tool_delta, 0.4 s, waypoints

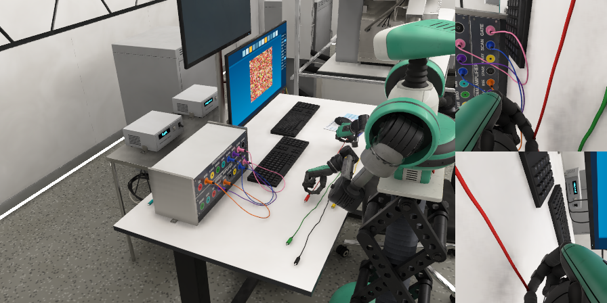R 526 1001 1867, 30 80 52, -86 0 50, 0, tips 18 39 107, 19 52 108, 6 44 69, -9 40 61, -21 40 55. L 273 999 1426, -41 73 -55, 79 -1 -61, 0, tips 18 -39 107, 19 -51 109, 7 -43 69, -9 -40 62, -21 -39 56. Base. Camera 1031, -3 48 88, 100 6 0

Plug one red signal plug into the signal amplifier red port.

R499500499t500505497i501495497m500500496r500500497l500500498 L500500499t501491495i502509495m500500495r500500496l500499497
